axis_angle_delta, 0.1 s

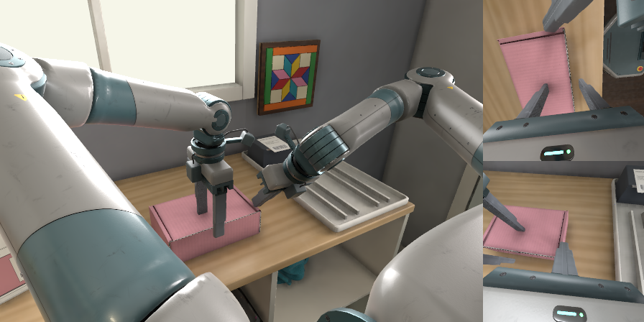R 572 -59 84, 61 15 -78, 6 -99 -14, 0. L 565 75 78, 5 -1 -100, -100 -3 -5, 78. Base. Camera 13 301 534, 78 -43 -46, -48 -88 1

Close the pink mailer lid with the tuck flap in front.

right position: 0.1 -1.3 1.3; rotation: -0.73 0.45 0.52 1.9; gripper: 1.5
left position: 0.1 0.2 2.0; rotation: -0.26 0.97 0.00 1.2; gripper: 7.0
base: 0.0 0.0 0.0
